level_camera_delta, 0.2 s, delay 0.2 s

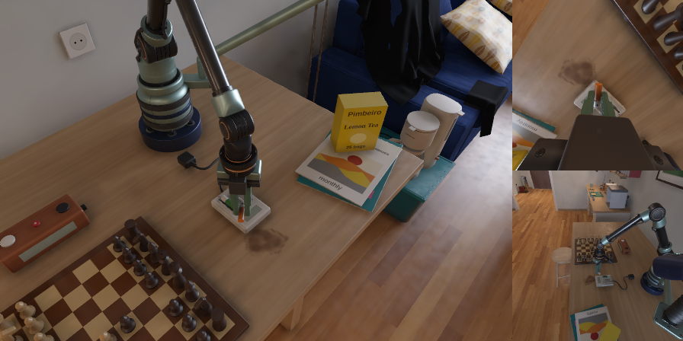R -36 632 474, 0 100 0, -100 0 8, 12. Camera 710, -1 73 68, 100 1 0

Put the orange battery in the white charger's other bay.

R494506569500414500488
